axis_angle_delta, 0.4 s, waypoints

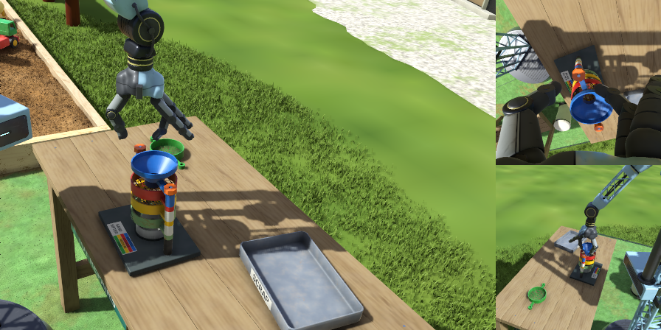R 312 442 1031, 0 0 -100, 75 66 0, 60, tips 0 -43 176, 30 123 159, 0 41 178, -30 123 158. Base. Camera 1096 -392 1652, -41 75 -52, 83 54 12

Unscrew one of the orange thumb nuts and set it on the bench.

position: -0.3 0.4 -0.5; rotation: 0.40 0.67 0.63 0.1; gripper: 5.7; thumb: 0.0 0.3 0.0; index: 0.0 0.3 -0.2; middle: 0.0 -0.3 0.0; ring: 0.0 0.2 -0.2
base: 0.0 0.0 0.0
